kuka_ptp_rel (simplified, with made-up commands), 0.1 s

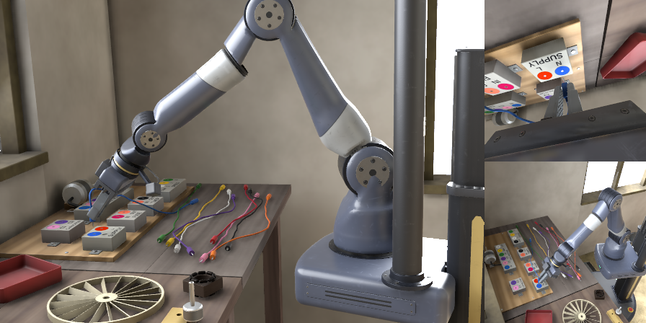R joints -26 37 90 -22 17 28, 593 235 93, 59 17 -79, -29 96 -1, 11. Torso joints 428. Base. Camera -314 1203 458, 48 -86 -20, -88 -48 -4

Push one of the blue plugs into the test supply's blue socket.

PTP_REL {A1 0.17, A2 0.00, A3 -0.02, A4 0.32, A5 -0.03, A6 -0.44}
GRIP(0.0)
